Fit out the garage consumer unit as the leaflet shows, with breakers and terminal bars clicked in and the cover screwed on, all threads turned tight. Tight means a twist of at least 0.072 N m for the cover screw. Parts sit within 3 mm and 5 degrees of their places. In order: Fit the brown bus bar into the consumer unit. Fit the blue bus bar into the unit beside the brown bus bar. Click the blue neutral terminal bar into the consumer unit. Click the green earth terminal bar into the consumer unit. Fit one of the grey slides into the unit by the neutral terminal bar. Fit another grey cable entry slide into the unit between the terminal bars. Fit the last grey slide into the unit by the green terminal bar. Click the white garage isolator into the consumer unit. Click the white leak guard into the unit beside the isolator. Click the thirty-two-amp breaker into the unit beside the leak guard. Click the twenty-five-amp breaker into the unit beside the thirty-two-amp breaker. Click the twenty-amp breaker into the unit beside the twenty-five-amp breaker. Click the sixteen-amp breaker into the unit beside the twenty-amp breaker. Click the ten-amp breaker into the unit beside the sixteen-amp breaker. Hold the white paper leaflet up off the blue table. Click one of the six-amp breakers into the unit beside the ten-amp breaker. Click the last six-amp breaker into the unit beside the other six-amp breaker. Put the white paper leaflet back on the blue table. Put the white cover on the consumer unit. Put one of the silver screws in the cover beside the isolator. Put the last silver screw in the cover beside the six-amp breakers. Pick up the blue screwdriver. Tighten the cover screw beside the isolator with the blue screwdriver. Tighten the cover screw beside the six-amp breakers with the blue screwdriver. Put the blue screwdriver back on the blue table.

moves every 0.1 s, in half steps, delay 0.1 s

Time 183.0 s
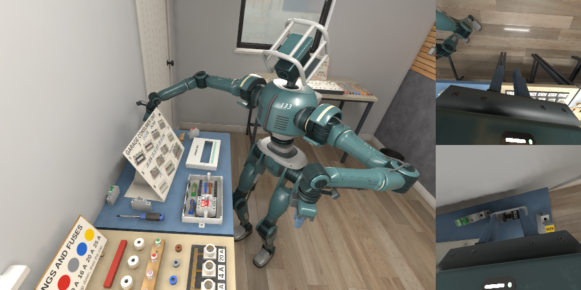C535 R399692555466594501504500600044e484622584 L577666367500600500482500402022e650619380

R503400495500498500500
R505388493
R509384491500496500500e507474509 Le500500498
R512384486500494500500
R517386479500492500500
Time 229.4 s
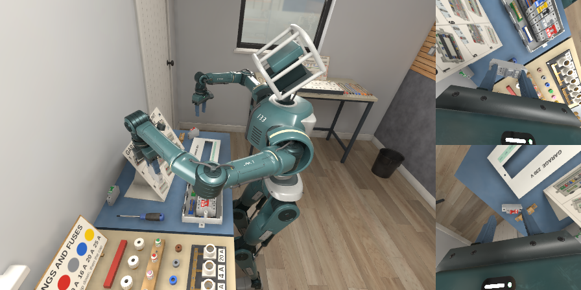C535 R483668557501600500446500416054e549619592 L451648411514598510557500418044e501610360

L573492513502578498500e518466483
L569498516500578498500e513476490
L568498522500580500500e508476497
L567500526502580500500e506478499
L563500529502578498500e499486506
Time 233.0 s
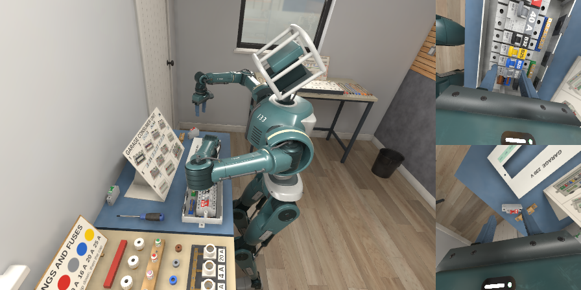C535 R483667557500600500446500416054e549619592 L498697440499599483400499502044e492623377

L500524500
L500526500
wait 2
L500514500
L500504500
L500498500
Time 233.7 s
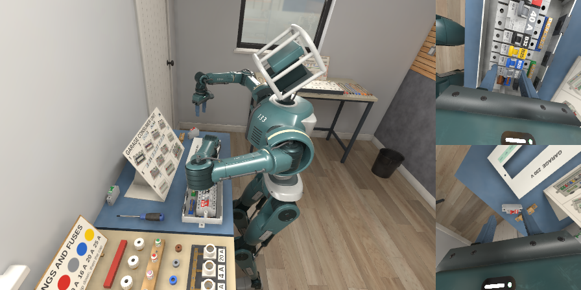C535 R483668557501600500446500416054e549619592 L498697440499599483400500502044e492623377

L500496500
L500494500
hold
hold
L500500500
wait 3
R491484505500506500509 L500500500500500500510
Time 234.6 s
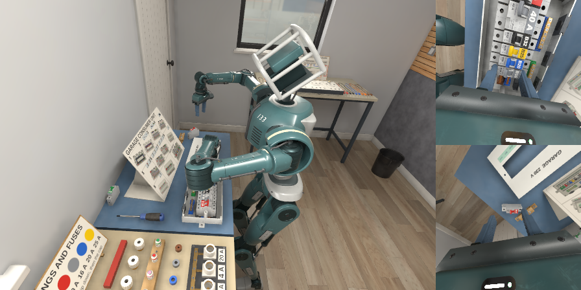C535 R483667557501600500446500416054e549619592 L498697440499599483400500502044e492623377

R477474512500514500500 L500498500
R461494520500524500500 L500484500
R450528528500530500500 L500466498
R459568522500524500500 L499444496
R476594512500514500500 L499428492
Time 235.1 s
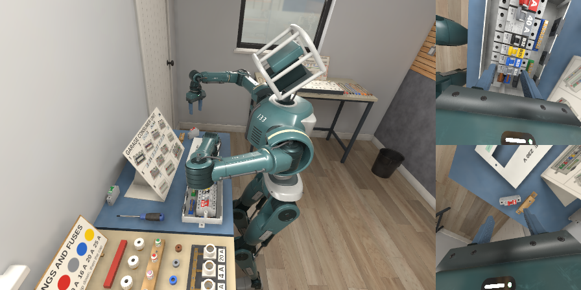C535 R473672562501600499431500428063e542620590 L498689439499599483400499502054e492619375

R489596506500508502500 L495414479
R496582503 L488408461502500500500
R500560500 L482418438504500499500
R500536500 L477436418506500499500
R500518500 L473458405506500499500
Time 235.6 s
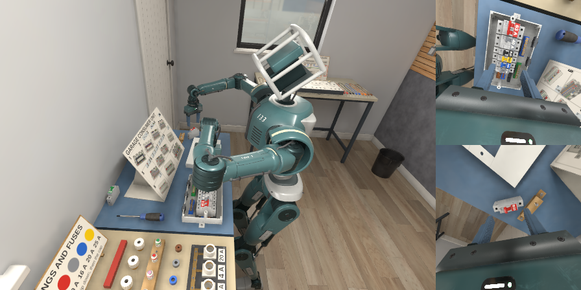C535 R472692563500600499428500431063e541625589 L494666423499599487400499502054e502608359

L470474399506500499500
L470486397506500499500
L470496397506500499500e584514426
L470500395506500499500e584512439
L468502396506500499500
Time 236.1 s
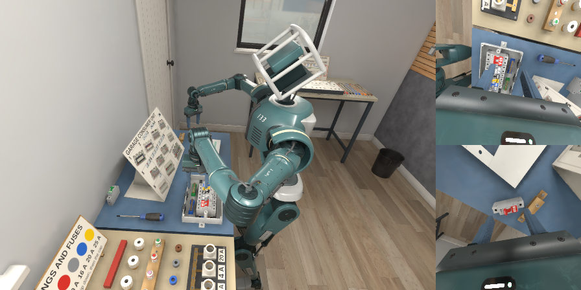C535 R472692563500600500428500430063e541625589 L487663397500600494400500502054e525611336

L468502396506500499500
L470504399506500499500
L474508409506500501500
L476510425504500501500
L484512448502500500500
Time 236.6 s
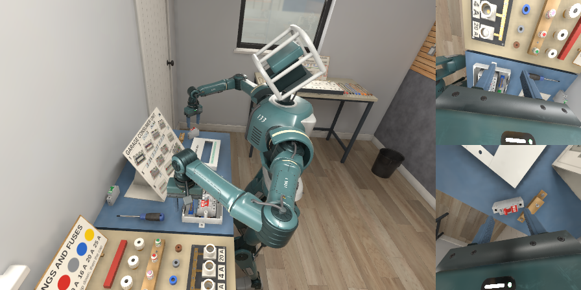C535 R472692563500600500428500430063e541625589 L479665371500600500400500502054e541616328

L489512467
L496508484500500500500
hold
hold
hold
hold
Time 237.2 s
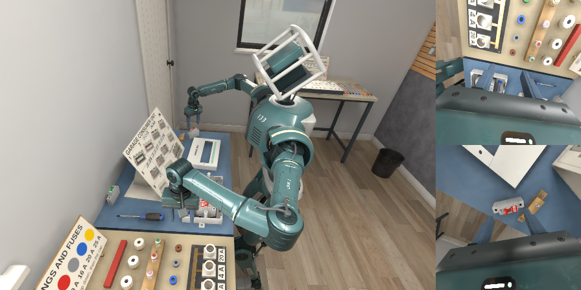C535 R472692563500600500428500431063e541625589 L478666366500600500400500502054e543617328

R500518500
R500536500502500500500
R500542500
R498538500e493504497
R500528500e493502497
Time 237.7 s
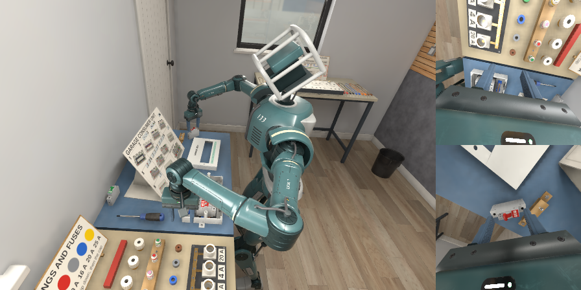C535 R472701563500600500428501430063e540627589 L478666366500600500400500502054e542616328

R500516500e496500499
hold
hold
hold
R500500500500500500460
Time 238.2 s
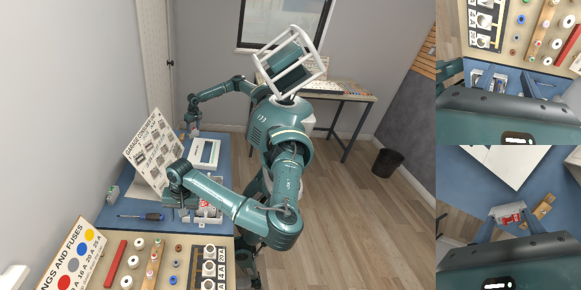C535 R472702563500600500428500430063e539627589 L478666366500600500400500502054e542617328

R500500500500500500460
R500500500500500500460
R500500500500500500460
R500500500500500500490
R500500500500500500490
R500500500500500500490
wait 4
R500484500
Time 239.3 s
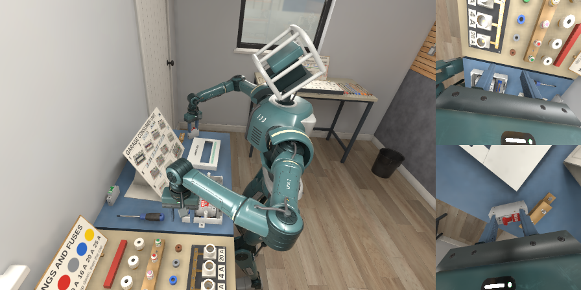C535 R472702563500600500428500430044e539627589 L478666366500600500400500502054e542617328

R500466498500502500500
R502444490500510500500
R507426481500518500500
R512422460500538500500
R517430441500558500500
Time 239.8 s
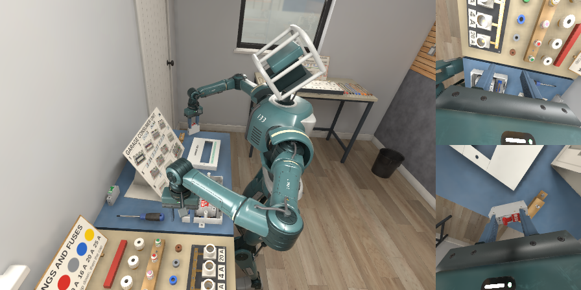C535 R473688560500600501421500439044e541623589 L478666366500600500400500502054e542617328

R522452430500568500500
R523472424500574500500
R522486422500578500500
R523496424498576500500
R522502422498576500500e465500483
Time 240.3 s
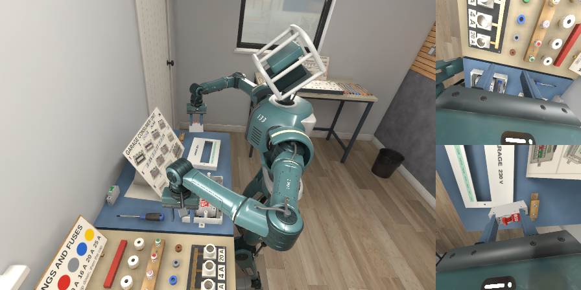C535 R480679537500600501400500509044e535623587 L478666366500600500400500502054e542617328

R520504422500576500500e461500482
R518506432500568500500e465502483
R518508445498558500500
R512510460498542500500
R508514474500526500500
